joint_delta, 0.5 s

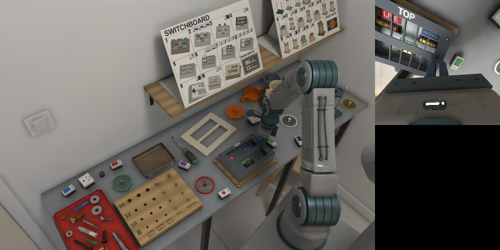R joints 45 39 6 116 -7 26 -53, 403 -290 74, 1 1 -100, 32 -95 -1, 7. Torso joints 552. Base. Camera 13 599 1182, 47 -48 -74, -72 -70 0

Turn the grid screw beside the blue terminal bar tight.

R374506349496710508942493 B500500500
